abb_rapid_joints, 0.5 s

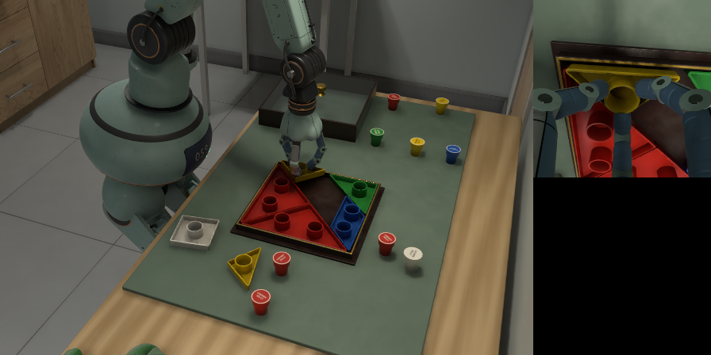R joints 9 18 131 6 21 12, 331 -53 56, 0 1 -100, 90 -44 0, 28, tips 0 -22 146, 20 11 146, -18 11 145. Torso joints 239. Base. Camera 675 -1141 857, -29 75 -59, 93 37 0
MoveAbsJ [8.9,18.4,131.2,5.9,21.0,11.7], vmax, fine, tool0;
g_MoveTo 27.8;
Set_thumb [0.0,-22.2,145.9];
Set_index [19.7,11.0,146.0];
Set_middle [-18.0,10.8,145.4];
Set_torso [239.4];
Set_base [0.0,0.0,0.0];

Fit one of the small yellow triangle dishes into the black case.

MoveAbsJ [8.7,20.0,131.7,6.5,18.9,11.3], vmax, fine, tool0;
g_MoveTo 12.9;
Set_thumb [0.0,-9.2,139.9];
Set_index [2.7,2.0,137.0];
Set_middle [-3.3,1.9,138.1];
